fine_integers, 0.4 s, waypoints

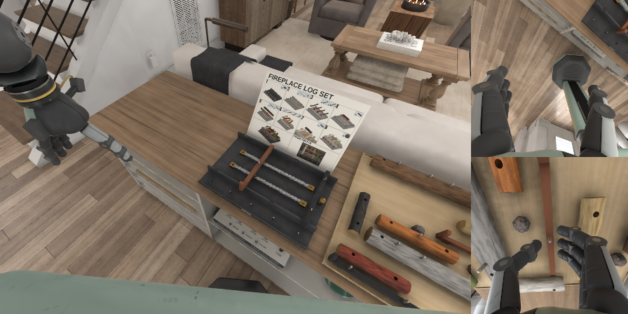R 328 -771 78, 0 0 -100, 88 -48 0, 25, tips 0 -22 145, 23 21 147, 0 21 147, -23 20 147. L 376 341 383, 0 0 -100, 0 -100 0, 126, tips 0 76 145, 23 -74 147, 0 -74 147, -23 -74 147. Base. Camera 127 5 731, 60 5 -80, 8 -100 0
32832,-77136,7778,-27003,-15975,18,2499,0,-2214,14473,2303,2082,14682,0,2055,14658,-2303,2032,14657,37588,34147,38275,-31408,0,29,12610,0,7574,14486,2303,-7404,14655,0,-7404,14655,-2303,-7404,14655,0,0,0

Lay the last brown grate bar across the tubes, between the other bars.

32768,-77044,6865,-27007,-15970,27,1773,0,-1601,14272,2303,1655,14581,0,1729,14556,-2303,1703,14555,37586,34134,38279,-31420,-1,33,12610,0,7574,14486,2303,-7404,14655,0,-7404,14655,-2303,-7404,14655,-2,-16,1
